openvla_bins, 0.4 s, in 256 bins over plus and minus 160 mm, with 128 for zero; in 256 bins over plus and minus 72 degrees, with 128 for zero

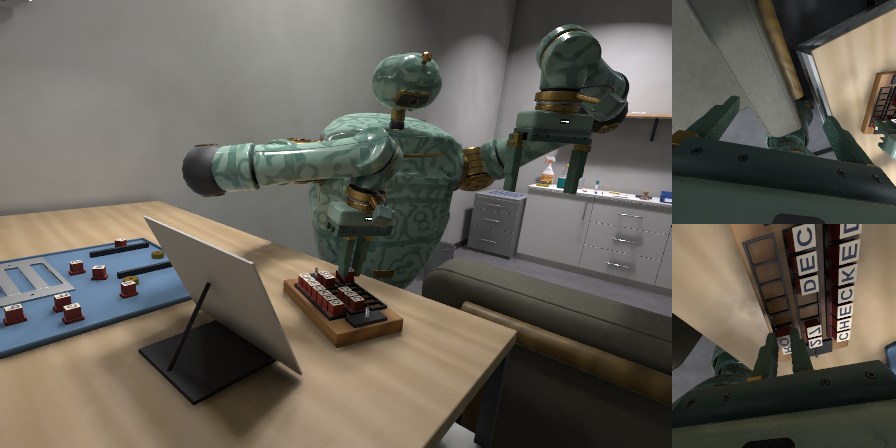R 25 82 680, -18 93 32, -87 0 -49, 17. L 355 -67 648, -6 97 25, -98 -2 -20, 110. Base. Camera 301, 6 -97 -24

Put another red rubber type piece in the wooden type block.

128 134 129 125 129 122 29 128 128 128 128 128 128 255 128 128 128
